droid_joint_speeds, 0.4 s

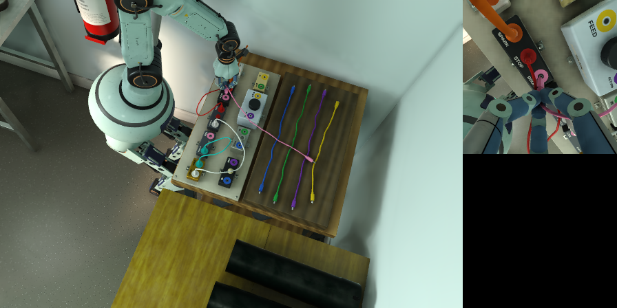R joints -25 -14 141 -11 41 93, 232 96 902, 6 -3 -100, 50 -87 5, 0, tips 0 -6 148, 8 3 149, -7 2 149. Torso joints 158. Base. Camera 436 -778 2196, -7 43 -90, 95 31 8

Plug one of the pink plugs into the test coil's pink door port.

[0.05, 0.06, 0.00, 0.00, -0.07, -0.04, 0.98, 0.000, 0.000, 0.000, 0.000, 0.000, 0.000, 0.000, 0.000, 0.000, 0.000, 0.000, 0.000, 0.000]
